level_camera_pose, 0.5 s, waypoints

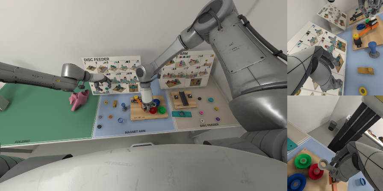R 38 578 295, 3 100 2, 10 2 -100, 9, tips 16 35 135, 27 59 136, 7 60 135, -11 47 60. L -281 561 427, 1 100 0, -81 1 -58, 41, tips 14 -22 134, 25 -79 136, 7 -80 135, -11 -43 71. Base. Head -5 57. Camera 694, 0 84 54, 100 0 0
R509644324503600502510502400009t500500500i500500500m500500500r500500500 L430640357501600500419501442041t500500500i500500500m500500500r500500500 B500500500 E500500

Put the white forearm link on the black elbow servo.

R509646324503600502512502401000t493530488i496485494m499489495
